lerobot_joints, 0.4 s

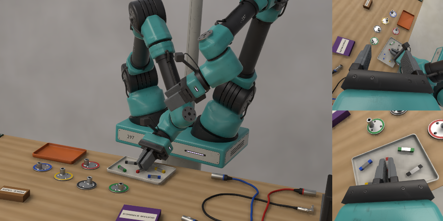R joints -43 57 109 74 -56 141, 537 107 27, 81 -15 -57, -18 -98 0, 7. L joints -1 14 106 42 44 86, 558 202 265, 35 -72 -60, -90 -44 0, 74. Camera 1966 880 749, -85 -42 -31, -46 89 6
{"right_j1.pos": -43.1, "right_j2.pos": 56.6, "right_j3.pos": 108.6, "right_j4.pos": 74.1, "right_j5.pos": -55.8, "right_j6.pos": 141.1, "right_grip.pos": 7, "left_j1.pos": -1.1, "left_j2.pos": 14.3, "left_j3.pos": 106.2, "left_j4.pos": 41.6, "left_j5.pos": 43.6, "left_j6.pos": 86.1, "left_grip.pos": 79}

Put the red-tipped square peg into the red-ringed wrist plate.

{"right_j1.pos": -42.4, "right_j2.pos": 53.9, "right_j3.pos": 109.2, "right_j4.pos": 74.9, "right_j5.pos": -53.3, "right_j6.pos": 133.7, "right_grip.pos": 0, "left_j1.pos": -1.1, "left_j2.pos": 14.3, "left_j3.pos": 106.3, "left_j4.pos": 41.6, "left_j5.pos": 43.6, "left_j6.pos": 86.1, "left_grip.pos": 79}
